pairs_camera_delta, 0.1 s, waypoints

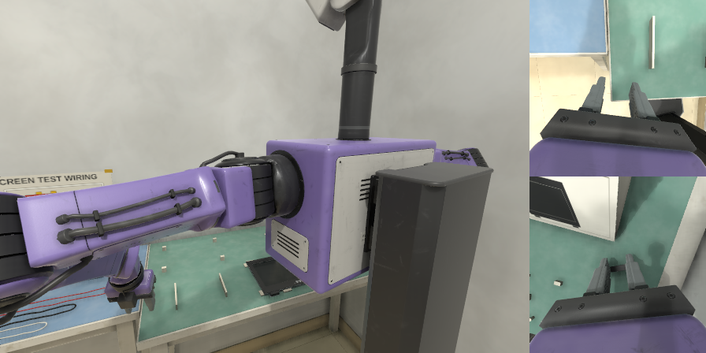R 492 271 1164, -30 83 46, 68 -15 72, 30. L -326 337 633, -9 80 60, 98 -3 18, 44. Base. Camera 538, 1 -98 -21

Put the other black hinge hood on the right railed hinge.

R: position x=+0 y=-12 z=-2 grip=-5 | L: position x=+0 y=+0 z=+0 rotation rx=-0.4 ry=-0.3 rz=-0.2 | base forward=+0 left=+0 turn_left=+0.1
